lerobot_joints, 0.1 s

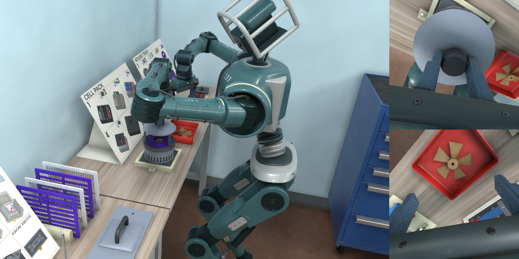R joints 98 45 -90 131 98 -90 117, 321 -133 148, 0 1 -100, 51 86 0, 110. L joints 101 35 -89 120 102 -92 -81, 355 96 175, 0 0 -100, 25 -97 0, 35. Torso joints 322. Base. Camera 13 1313 807, 15 -87 -47, -98 -20 7
{"right_j1.pos": 98.4, "right_j2.pos": 44.6, "right_j3.pos": -90.3, "right_j4.pos": 130.7, "right_j5.pos": 98.5, "right_j6.pos": -90.0, "right_j7.pos": 116.8, "right_grip.pos": 100, "left_j1.pos": 101.3, "left_j2.pos": 35.5, "left_j3.pos": -88.9, "left_j4.pos": 120.0, "left_j5.pos": 102.0, "left_j6.pos": -92.0, "left_j7.pos": -80.7, "left_grip.pos": 32, "t1.pos": 321.6, "forward.pos": 0.0, "left.pos": 0.0, "turn_left.pos": 0.0}

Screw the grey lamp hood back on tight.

{"right_j1.pos": 98.3, "right_j2.pos": 44.6, "right_j3.pos": -90.4, "right_j4.pos": 130.7, "right_j5.pos": 98.4, "right_j6.pos": -90.0, "right_j7.pos": 116.7, "right_grip.pos": 100, "left_j1.pos": 99.8, "left_j2.pos": 35.2, "left_j3.pos": -87.6, "left_j4.pos": 119.9, "left_j5.pos": 101.2, "left_j6.pos": -93.2, "left_j7.pos": -105.3, "left_grip.pos": 0, "t1.pos": 322.2, "forward.pos": -0.1, "left.pos": 0.0, "turn_left.pos": 0.0}
